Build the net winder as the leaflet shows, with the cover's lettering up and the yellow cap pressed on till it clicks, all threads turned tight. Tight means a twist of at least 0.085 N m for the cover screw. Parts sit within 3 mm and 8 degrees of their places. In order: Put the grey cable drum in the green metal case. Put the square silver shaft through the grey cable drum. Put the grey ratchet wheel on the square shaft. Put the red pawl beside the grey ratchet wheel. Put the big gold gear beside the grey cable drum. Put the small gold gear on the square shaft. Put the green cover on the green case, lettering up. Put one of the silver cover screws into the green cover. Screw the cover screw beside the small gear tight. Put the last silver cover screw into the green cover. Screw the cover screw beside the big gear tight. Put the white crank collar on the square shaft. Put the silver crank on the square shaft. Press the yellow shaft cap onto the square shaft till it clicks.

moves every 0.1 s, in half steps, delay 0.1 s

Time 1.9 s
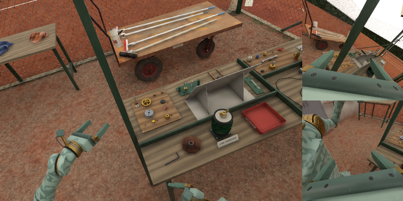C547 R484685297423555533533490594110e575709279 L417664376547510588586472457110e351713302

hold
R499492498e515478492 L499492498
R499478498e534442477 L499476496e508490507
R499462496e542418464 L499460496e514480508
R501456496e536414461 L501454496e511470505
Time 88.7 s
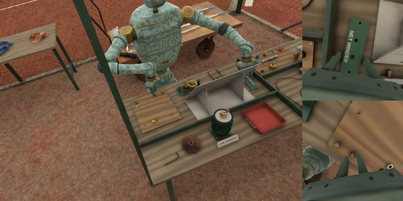C547 R470750496500600500463500407024e399682500 L639757512507595469402500478068e615704598

L508490460
L507492468
L504494484
hold
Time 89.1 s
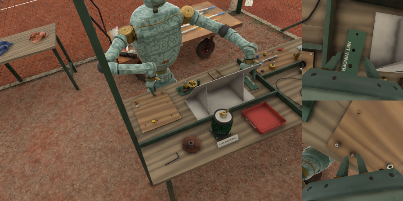C547 R470750496500600500463500407024e399682500 L640755506507595470402500478068e613703591

hold
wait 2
L498510499
L498518499
L500518500
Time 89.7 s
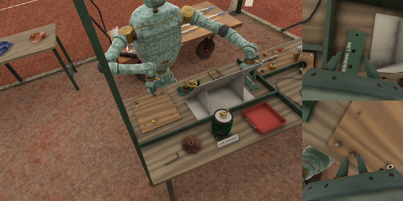C547 R470750496500600500463500407024e399682500 L640757505507595470402500478068e612704590

L500512500
hold
hold
L499500502500500500477
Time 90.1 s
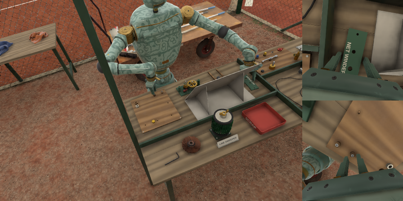C547 R470750496500600500463500407024e399682500 L640759505507595470402500478068e612704590

hold
hold
hold
L500498500
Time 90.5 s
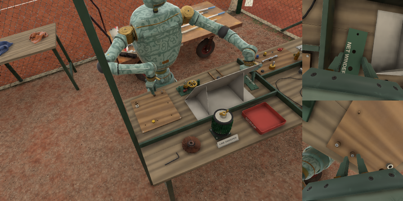C547 R470750496500600500463500407024e399682500 L640759505507595470402500478055e612704590

L500488500
L500476500
L500458500e506488500
L499444502e508484501
L499436502
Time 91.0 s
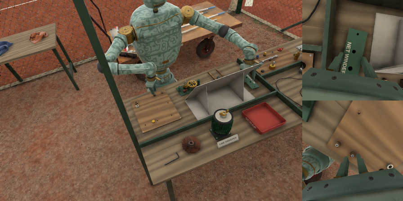C547 R470750496500600500463500407024e399682500 L640753505507595470402500478055e613702591

L498436504
L491446516500494500500
L481458531502486501500
L468470551502476501500
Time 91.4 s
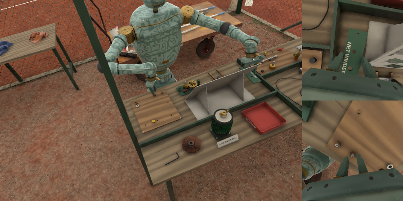C547 R470750496500600500463500407024e399682500 L640742506508595469403500477055e615698593

L457480567500468500500
L444486567500464500500
L434486559502462501500
L426486547502462501500e507486529
